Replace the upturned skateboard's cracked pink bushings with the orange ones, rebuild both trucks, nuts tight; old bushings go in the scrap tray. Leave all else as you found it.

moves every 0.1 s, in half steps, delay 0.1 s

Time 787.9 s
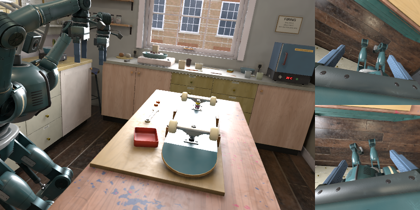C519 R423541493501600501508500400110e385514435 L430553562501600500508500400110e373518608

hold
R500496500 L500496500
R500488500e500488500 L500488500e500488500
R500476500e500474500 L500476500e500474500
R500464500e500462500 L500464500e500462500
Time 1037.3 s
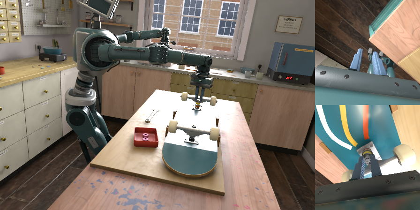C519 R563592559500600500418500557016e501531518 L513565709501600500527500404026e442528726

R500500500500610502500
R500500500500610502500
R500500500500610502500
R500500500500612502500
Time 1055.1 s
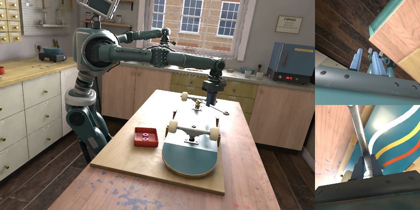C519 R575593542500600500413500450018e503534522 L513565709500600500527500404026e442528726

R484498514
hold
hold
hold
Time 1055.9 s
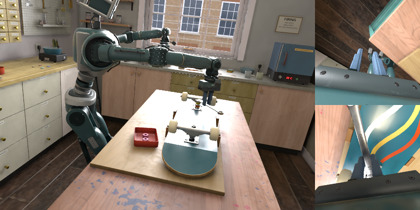C519 R571593544501600500408501461018e501533517 L513565709500600500527500404026e442528726

R475498491500540502500
R475498493500542502500e488488478
R474496495500542502500
R472496495500542502500
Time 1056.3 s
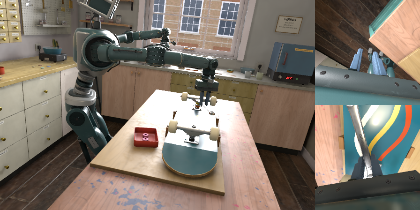C519 R567593543501600500401501484018e499532512 L513565710500600500527500404026e442528726

R472496497500544502500
R472496499500544502500
R472496501500544502500
R471496503500544502500
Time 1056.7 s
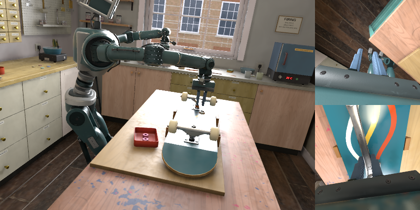C519 R562593542501600500401501514018e496530507 L513565709500600500527500404026e442528726

R471496505500546502500
R471496507500546502500
R473496509500546502500
R475496511502544502500
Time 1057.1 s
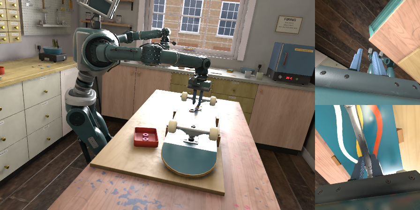C519 R557593543501600499408501540018e494530504 L513565709500600500527500404026e442528726

R481498508502532502500
R487498505502520502500
hold
hold
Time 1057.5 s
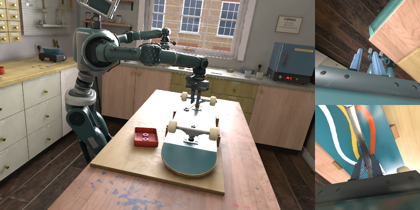C519 R555593544502600499414502551018e493530502 L513565709500600500527500404026e442528726

R487496507502520504500
R483496510502528504500
R482498512502532504500
R482498512502532502500
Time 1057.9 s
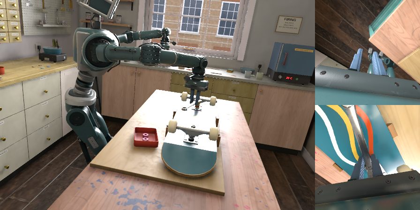C519 R554593545501600499418501558018e493530502 L513565709500600500527500404026e442528726

R482498514502534502500
R482498514502532504500
R484498512502524504500
hold
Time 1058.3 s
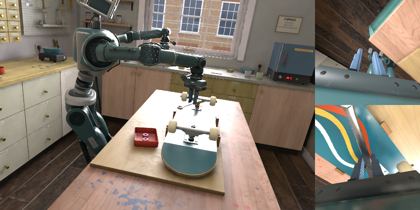C519 R552593546501600499427502569019e492530502 L513565709500600500527500404026e442528726

hold
R493498505502504502500
R496498503502496502500
R498498500502488502500
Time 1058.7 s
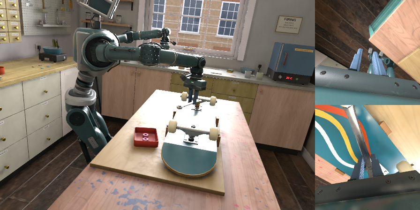C519 R552593546501600499427502568019e492530502 L513565709500600500527500404026e442528726

R502498498502486502500
R504498497502486502500
R502498496e500490502
R497498492500496500500e498492498
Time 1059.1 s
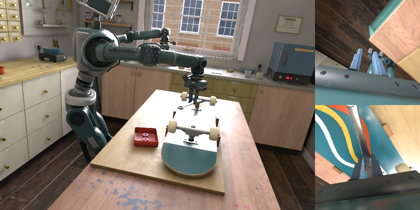C519 R553593545500600500421500561018e492530502 L513565709500600500527500404026e442528726

R494496485
R491498477
R489496476
R494496485
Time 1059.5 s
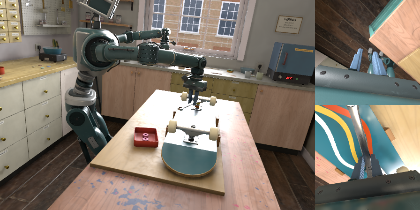C519 R552593541500600500420500561018e491529500 L513565709500600500527500404026e442528726

hold
hold
R500500500
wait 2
R498482496498514500500
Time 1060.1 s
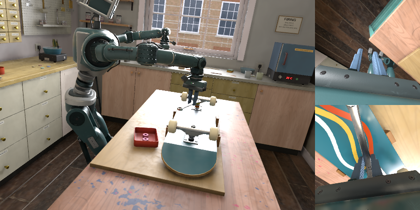C519 R551593540500600500420500560018e490529498 L513565709500600500527500404026e442528726

R495468487498530500500
R488468468500548500500
R480480449500560500500
R478490435500568500500
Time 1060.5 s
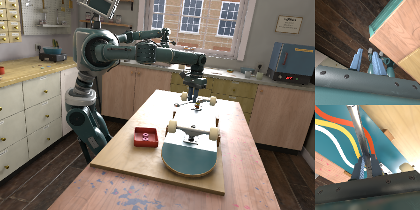C519 R550588537500600500434500575018e488528496 L513565710500600500527500404026e442528726

R476496431500570500500
R476498433500570502500
R476500433500570502500
R476500433498570500500
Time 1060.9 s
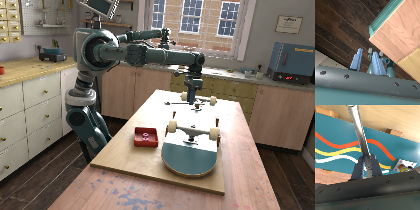C519 R545587523500600500479500598018e479529488 L513565709500600500527500404026e442528726

R476498431498570500500
R476498431500568500500
R476498431500568500500
R476498433500570500500
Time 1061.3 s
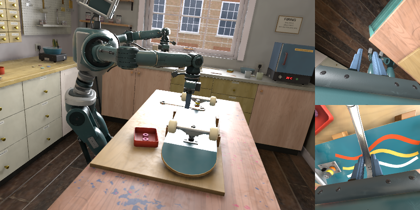C519 R540587508500600500530500595018e470532481 L513565709500600500527500404026e442528726

R476498433500570500500
R476498433500570502500
R478500433498566502500
R480506445498544500500
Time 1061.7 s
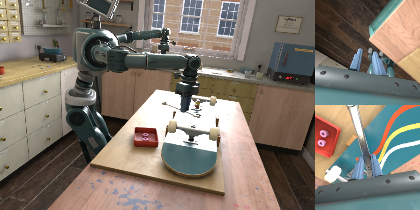C519 R536587496500600500569499573018e462535477 L513565709500600500527500404026e442528726

R486510462500518500500
R492506481500504500500
hold
hold
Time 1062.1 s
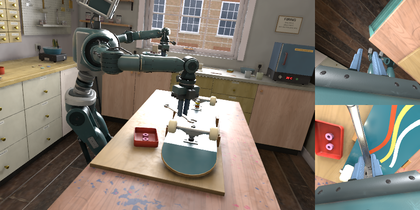C519 R532589485500600500586500551018e458536475 L513565709500600500527500404026e442528726

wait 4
R500500500
hold
hold
hold
R489504509
R480512516
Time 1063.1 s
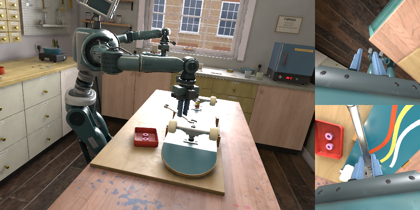C519 R532589485500600500586500552018e458536475 L513565709500600500527500404026e442528726

R482518514
R491520509502500500500
R500516502
R507506493
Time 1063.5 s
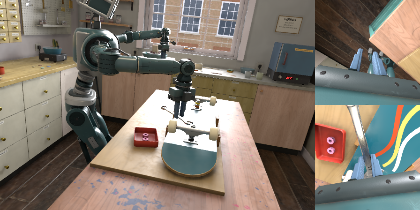C519 R529592487500600500586500552018e456537474 L513565709500600500527500404026e442528726

R512500487
R516498486
R516498486
R514498488
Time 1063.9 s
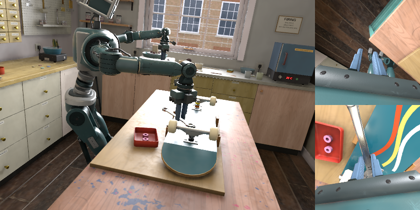C519 R531593485500600500586500552018e457537475 L513565709500600500527500404026e442528726

R509498493
hold
hold
hold
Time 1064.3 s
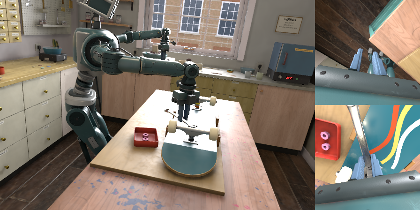C519 R533593483500600500586500551018e459536475 L513565709500600500527500404026e442528726

R507498505500516500500
R515498510500530500500
R519500510500538500500
R521500511500540500500
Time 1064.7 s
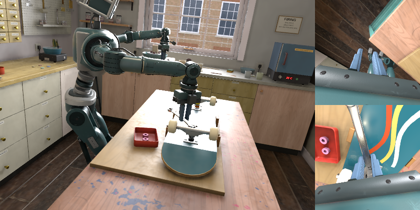C519 R535593485500600500592500540018e460536476 L513565709500600500527500404026e442528726

R523500509500540500500
R523500507500542500500
R523500507500542500500
R526500505500542500500
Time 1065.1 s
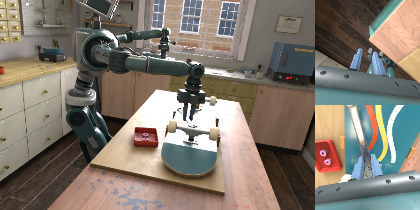C519 R539593486500600500599500514018e465535478 L513565709501600500527500404026e442528726

R526500503500544500500
R526500501500544498500
R526500499500544498500
R529500497500544498500
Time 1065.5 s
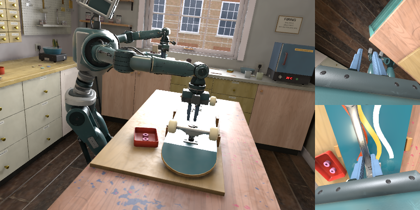C519 R544593486499600499599501488018e469535480 L513565709501600500527500404026e442528726

R529500495500546498500
R529500493500546498500
R527500491500546498500
R527500491500544498500
